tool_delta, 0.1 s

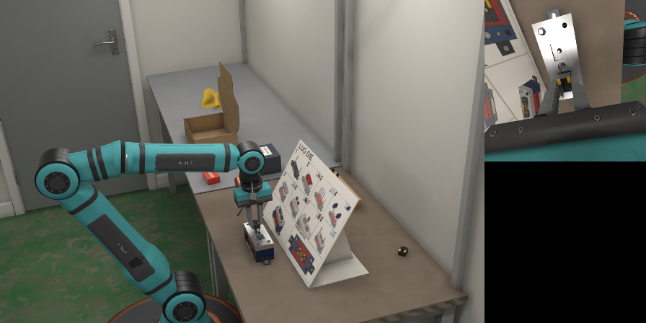R -24 1018 1567, 3 100 -2, -96 2 -26, 22. Base. Camera 1108, -3 46 89, 100 6 0

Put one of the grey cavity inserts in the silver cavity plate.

R500502504507505500478 B500500500
